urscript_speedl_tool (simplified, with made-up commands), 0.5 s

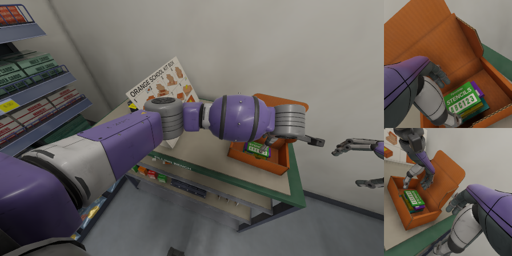R 432 325 167, -10 96 25, -20 -26 94, 68, tips 15 5 124, 21 87 125, 4 90 125, -12 91 122. L 275 398 307, 1 100 1, -41 1 -91, 64, tips 15 -7 124, 21 -86 125, 4 -86 125, -12 -87 122. Base. Head 20 46. Camera 1391, 0 72 69, 100 0 0

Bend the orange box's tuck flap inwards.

right: speedl(in_tool([0.000, 0.049, 0.120, -0.30, 0.40, -1.02]), a=5)
right: rq_move(99)
right: set_thumb([0.000, 0.009, 0.000])
right: set_index([0.000, -0.004, 0.000])
right: set_middle([0.000, -0.004, 0.000])
right: set_ring([0.000, -0.003, 0.000])
left: speedl(in_tool([-0.007, -0.034, -0.262, 0.19, 0.23, 0.03]), a=5)
left: rq_move(86)
left: set_thumb([0.000, 0.000, 0.000])
left: set_index([0.000, 0.000, 0.000])
left: set_middle([0.000, 0.000, 0.000])
left: set_ring([0.000, 0.000, 0.000])
set_base([0.000, 0.000, 0.000])
set_head([0.00, 0.00])
